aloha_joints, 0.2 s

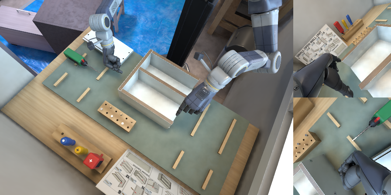R joints 54 37 -72 87 55 -78 96, 494 -112 98, 0 87 -50, 33 -47 -82, 0, tips 21 44 80, 17 48 125, 6 43 74, -10 40 67, -22 39 60. L joints 61 48 -72 107 39 -80 16, 502 240 195, 0 0 -100, -98 20 0, 71, tips 15 12 123, 15 -103 124, 6 -44 76, -10 -40 70, -21 -38 62. Torso joints 683. Base. Camera 800 183 840, -33 -14 -93, -55 83 7
[1.069, 0.832, -1.251, 1.870, 0.686, -1.390, 0.285, 0.74, 0.015, 0.012, 0.123, 0.015, -0.103, 0.124, 0.006, -0.044, 0.076, -0.010, -0.040, 0.070, -0.021, -0.038, 0.062, 0.944, 0.640, -1.260, 1.516, 0.953, -1.364, 1.669, 0.00, 0.021, 0.044, 0.080, 0.017, 0.048, 0.125, 0.006, 0.043, 0.074, -0.010, 0.040, 0.067, -0.022, 0.039, 0.060, 0.683, 0.000, 0.000, 0.000]

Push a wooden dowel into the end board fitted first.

[1.038, 0.844, -1.241, 1.850, 0.691, -1.386, 0.290, 0.60, 0.015, 0.000, 0.124, 0.015, -0.093, 0.125, 0.006, -0.044, 0.074, -0.010, -0.040, 0.066, -0.021, -0.039, 0.059, 0.908, 0.657, -1.243, 1.485, 0.963, -1.353, 1.672, 0.00, 0.021, 0.044, 0.081, 0.016, 0.048, 0.125, 0.006, 0.043, 0.074, -0.010, 0.040, 0.067, -0.023, 0.039, 0.060, 0.683, 0.000, 0.000, 0.000]
